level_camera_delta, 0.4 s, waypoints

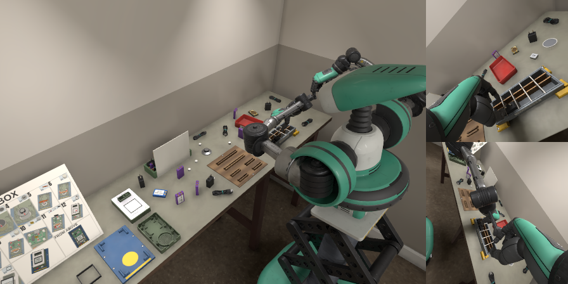R 484 683 1199, 0 100 1, -100 0 5, 3, tips 15 34 124, 16 60 125, 6 43 74, -10 40 66, -22 39 60. L 323 852 1193, -1 100 1, 72 1 -70, 14, tips 15 -27 124, 15 -67 125, 7 -44 74, -10 -40 66, -21 -39 59. Base. Camera 964, 0 62 78, 100 0 0

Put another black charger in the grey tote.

R500500500500500500499t500501500i500500500m500500500r500500500l500500500 L500500500500500500501t500500500i500501500m500500500l500500500 B504491483
